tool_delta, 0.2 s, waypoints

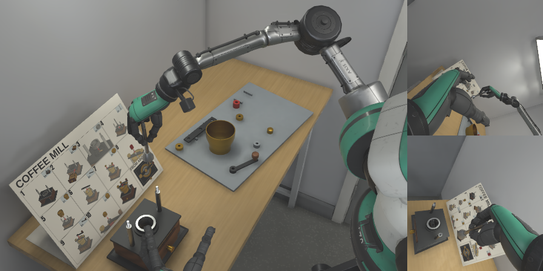R -143 776 812, -4 100 1, -97 -4 -23, 0, tips 15 39 124, 24 54 125, 6 54 125, -10 42 56, -22 42 50. L -44 700 479, 6 -17 98, 99 -12 -8, 96, tips 15 12 123, 21 -106 124, 4 -106 125, -13 -107 122, -28 -104 102. Base. Camera 1096, 0 69 73, 100 0 0

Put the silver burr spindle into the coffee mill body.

R548521515499500500499t501511496i499495498m500496497r500500500l501500500 L500500500 B500500500
